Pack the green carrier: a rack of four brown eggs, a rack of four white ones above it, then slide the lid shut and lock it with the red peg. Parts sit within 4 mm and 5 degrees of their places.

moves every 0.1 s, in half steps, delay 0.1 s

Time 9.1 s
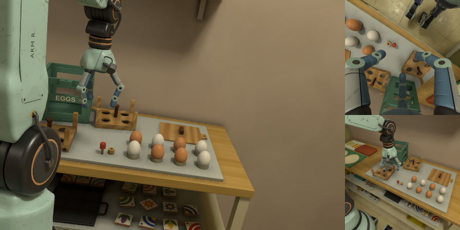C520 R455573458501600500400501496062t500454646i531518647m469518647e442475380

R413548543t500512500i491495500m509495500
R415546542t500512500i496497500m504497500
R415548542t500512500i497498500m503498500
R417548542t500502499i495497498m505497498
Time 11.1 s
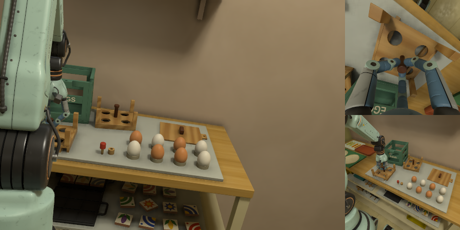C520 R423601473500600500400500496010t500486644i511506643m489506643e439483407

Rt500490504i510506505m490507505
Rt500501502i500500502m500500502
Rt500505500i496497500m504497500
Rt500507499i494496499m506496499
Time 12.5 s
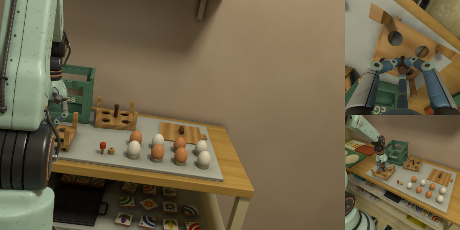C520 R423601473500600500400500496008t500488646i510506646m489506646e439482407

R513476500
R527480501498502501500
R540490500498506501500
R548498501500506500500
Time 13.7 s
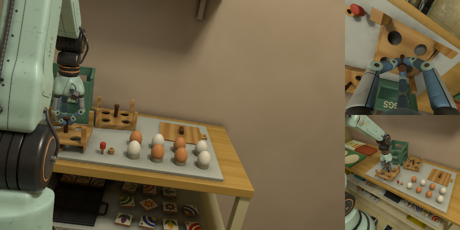C520 R436597473500600500400500501007t500489646i511504646m489507646e442481404

R503518503502504506500
R503518500503504503500
R500514500501502502500
R499508498
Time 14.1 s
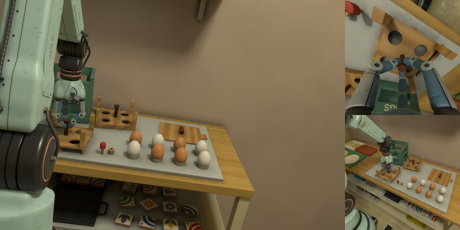C520 R436600473498600501400498503007t500489646i510505646m489507646e442482405

R500506500
Rt500514492i481494488
hold
R500500500
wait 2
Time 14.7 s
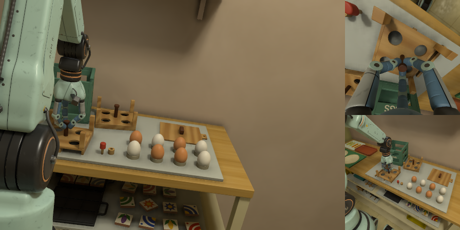C520 R436600473497600502400497504007t500489646i510505645m489507646e442482405

hold
R500500500
Ri481495489m519485486
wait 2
Rt500513493i482493490m518486487
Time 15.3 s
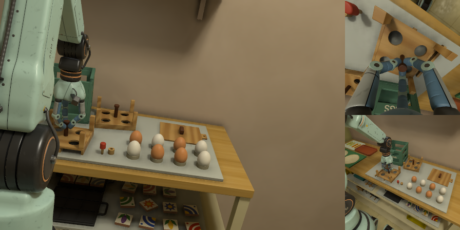C520 R436600473497600502400497504007t500489646i510505645m489506646e442482405

Rt500506497i491497496m509493495
Rt500499500i501500500m500501500
Rt500498500i502501500m498501500
Rt500496500i503502500m497502500
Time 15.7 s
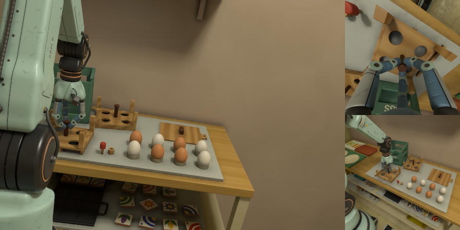C520 R436600473497600502400497504009t500488646i511505646m488507647e442482405

Rt500488500i510507500m490506500
Rt500479500i518511500m482511499
Rt500483501i515509501m485508500
Rm491505500
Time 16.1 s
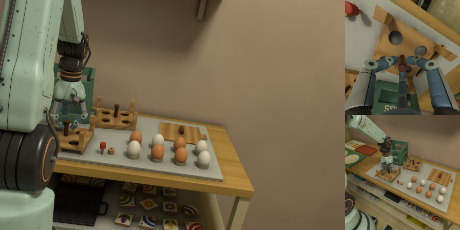C520 R436600473497600502400497504031t500476646i519511646m479512647e442482405

hold
hold
R500496500i501501500
R500488500
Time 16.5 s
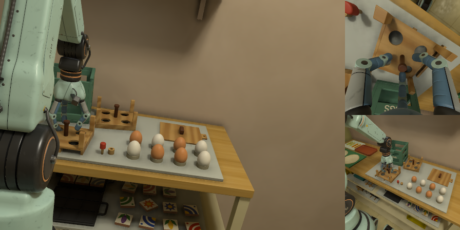C520 R436600473497600502400497504051t500466647i529516647m470517647e442482405

R500476500
R500464500499500498500
R500460500497500497500
R498462501497500497500
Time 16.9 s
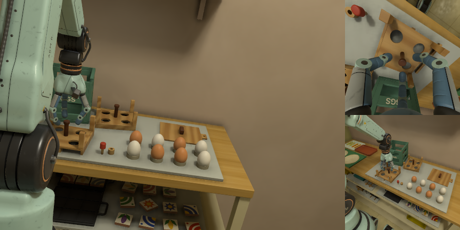C520 R436593473498600501400498504052t500466647i529517647m470517647e442480401

R500474500
R500490500499500498500
hold
hold
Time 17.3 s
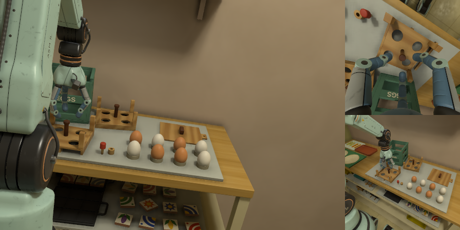C520 R436589473499600500400499503052t500466647i529517647m470517647e442480400

R503500500
R518502503500502500500
R538504507500506500500
R567506514500514500500
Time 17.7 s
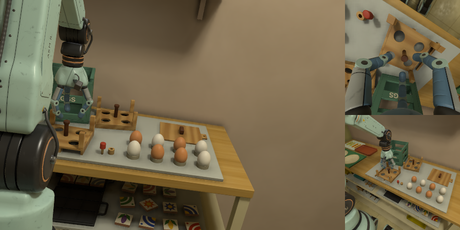C520 R440590474499600500400499506052t500466647i529517647m470517647e443480401

R592508518500522500500
R606508519500524500500
R609508520502524499500
R608510521500526497500
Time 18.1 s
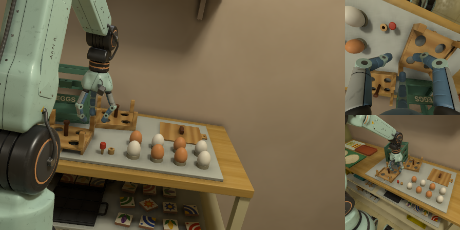C520 R459591478499600500402499520052t500466647i529517647m470517647e446481405

R605510521500526497500
R608510521500524497500
R601510519502522499500
R576512514500516500500
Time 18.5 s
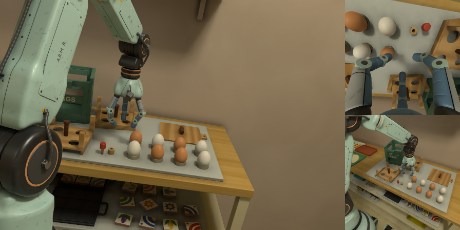C520 R485594483499600500408499540052t500466647i529517647m470517647e455486414

R546512508499508498500
R522506505
hold
R500500500502500499500
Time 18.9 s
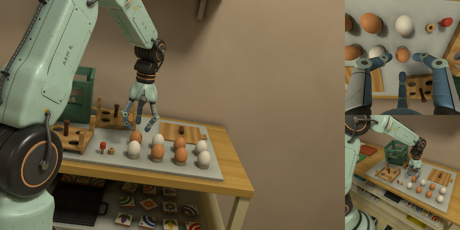C520 R491595484499600500410500544052t500466647i529517647m470517647e458488417

hold
hold
R499512498
R499526498
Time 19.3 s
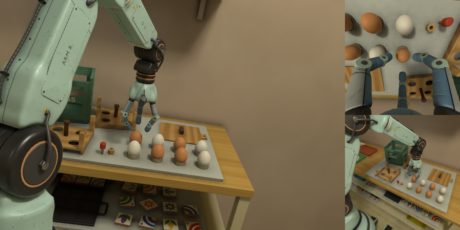C520 R491596484500600500410500544052t500466647i529517647m470517647e458488417

R498542501
R500550503
R500540500
R500526500
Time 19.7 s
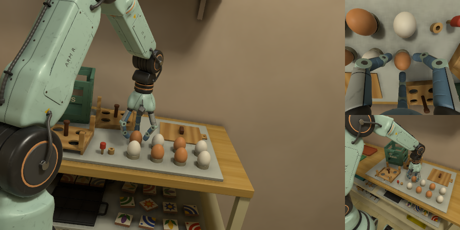C520 R491605484500600500410500544052t500466647i529517647m470517647e459491420

R500512500
hold
R500500500
hold
Rt500507500i495497500m505497500
Rt500512500i490494500m510494500
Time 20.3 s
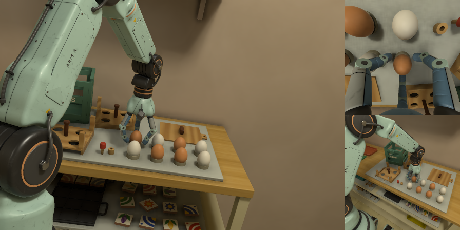C520 R491607484500600500410500544050t500467647i529517647m471517647e460492422

Rt500504500i498499500m503499500
Rt500505498i493496498m506496498
Rt500507497i491495496m510494496
Rt500507497i492495497m508495497
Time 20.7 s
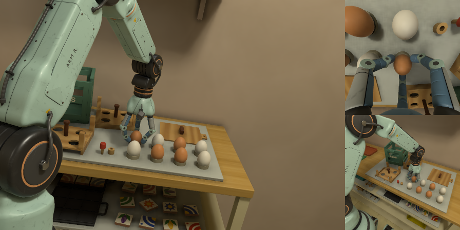C520 R491607484500600500410500544037t500474646i523513646m476514646e460492422

R500496500
R500482500t500505498
R499466498
R496442498500502500500
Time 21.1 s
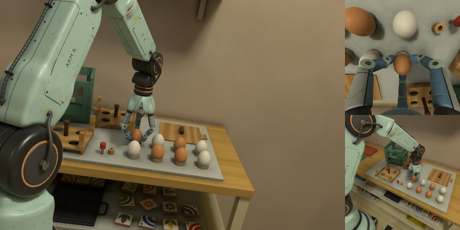C520 R491604484500600500410500544037t500474646i523513646m476514646e459491421

R493424498500506500500
R484426493500508500500
R471440491500508500500t500507498i492496497m509495497
R457460487500508500500i490495496m510494496
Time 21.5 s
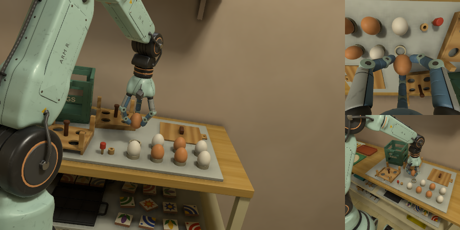C520 R487588483500600501412500548037t500474646i523513646m476514646e455485412

R443474483500510500500t500508497
R425486477498512501500
R411494473498514501500
R404500471498514501500
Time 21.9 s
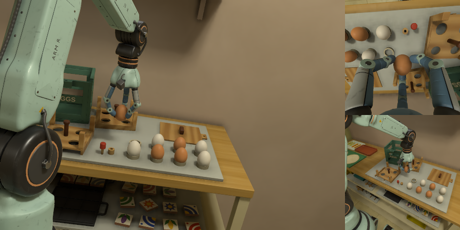C520 R474585479500600500416500555037t500474646i523513646m476514646e450482406

R400500470500514500500
R400500470500514500500
R403500470498514501500
R401500471500516503500
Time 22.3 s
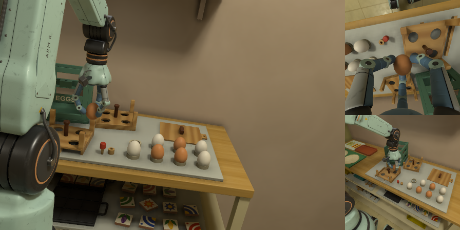C520 R453585472501600500423500563037t500474646i523513646m476514646e445479398

R401502471500514503500
R414510474500512503500
R429520479500512503500
R449538486498510501500
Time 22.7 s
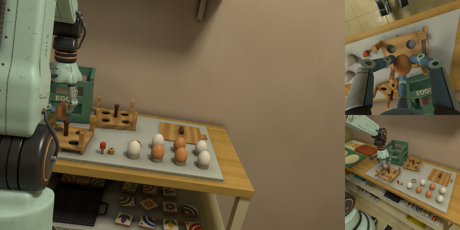C520 R433586466500600501430500571036t500474646i523513646m476514646e443477392

R465552490498506501500
R483550496
R494540500501502502500
R500522500
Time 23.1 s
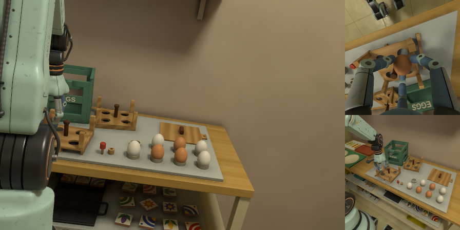C520 R427596464500600500433500574036t500474646i522513646m476514646e441479397

hold
Ri491494496m511493495
hold
R500502500
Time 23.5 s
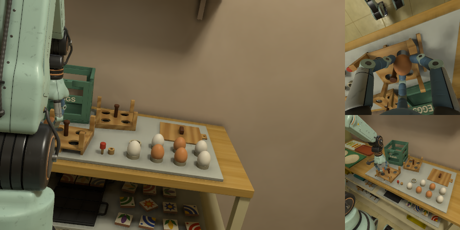C520 R427598464500600500433499574036t500474646i523513646m476513646e441479399

R499518498502500499500
R499532498506500498500
R500534497506498498500
R500528497506498498500
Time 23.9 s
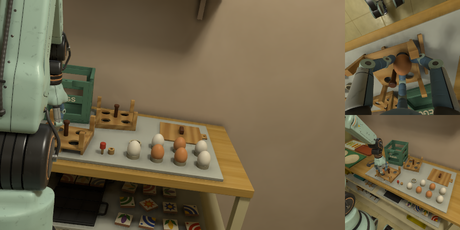C520 R427603464501600503433498574036t500474646i523513646m477513646e440480401

R500516500
hold
hold
Rt500505499i494497498m506496498
Rt500502499i498499499m502499499
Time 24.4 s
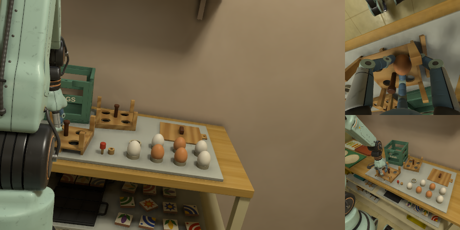C520 R427605464502600505432497574037t500474646i523513646m477513646e440480402

Rt500499500i501501500m499501500
Rt500497500i503502500m497502500
Rt500495500i504502500m496502500
Rt500494500i505503500m495503500
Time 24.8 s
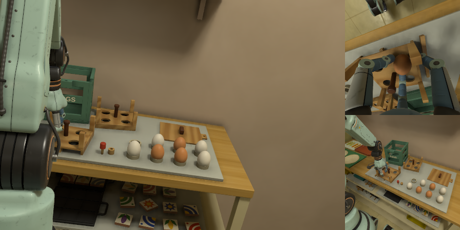C520 R427605464502600505432497574042t500472646i525514646m474515646e440480402

Rm497502500
hold
R500498500
R500484500
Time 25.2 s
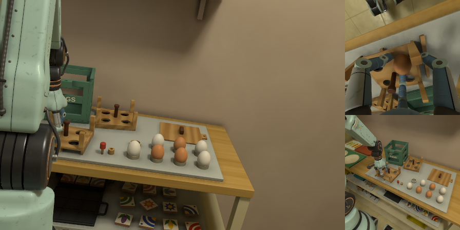C520 R427605464502600505432497574051t500466646i529516646m471517646e440480402

R500466500
R502442499
R504428499
R517442498
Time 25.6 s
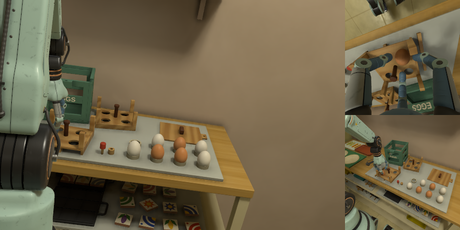C520 R427596464501600505432497574051t500466646i530517646m471517646e441479396

R535464501
R565484502497498500500
R591494501
R603498501498496501500
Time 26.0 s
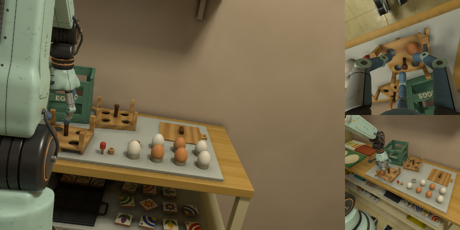C520 R440589464501600504432498573051t500466646i530517646m471517646e443477390

R606500501
R605500502499496498500
R605500502497496497500
R608500502499496498500
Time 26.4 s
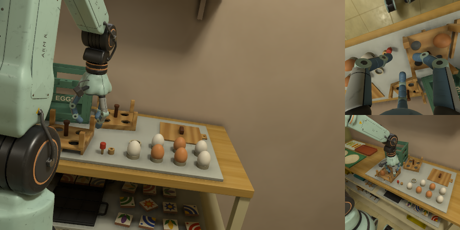C520 R463589464500600503430498571051t500466646i530517646m471517646e445477392

R608502502499496498500
R608502502499496498500
R606502501496496498500
R605502502
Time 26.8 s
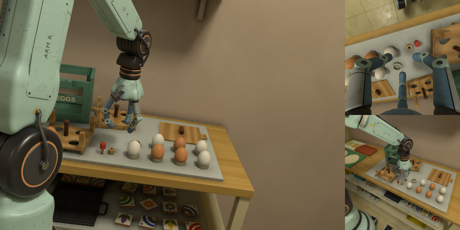C520 R483589465499600502428498569051t500466646i530517646m471517646e448479398

R605502502499498498500
R598510503499496498500
R581522502
R551530501499498498500
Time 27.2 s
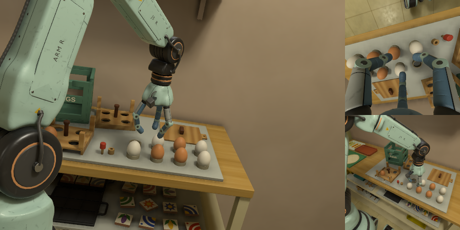C520 R505590465499600500426499567051t500466646i530517646m471517646e457483406

R524532500
R506520500
R500506500
hold
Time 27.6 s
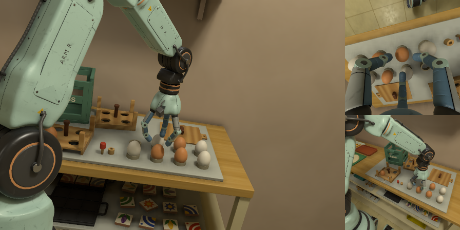C520 R510595465500600500426500567051t500466646i530517646m471517646e462485410

hold
R500512500
R500526500
R500542500
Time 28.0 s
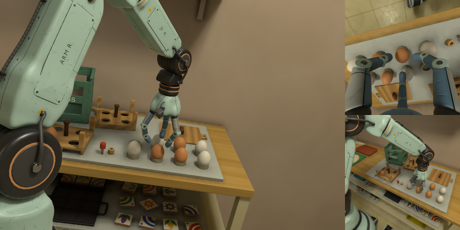C520 R510598465500600500426500567051t500466646i530517646m471517646e463486411

R500550500
R500540500
R500526500
R500512500
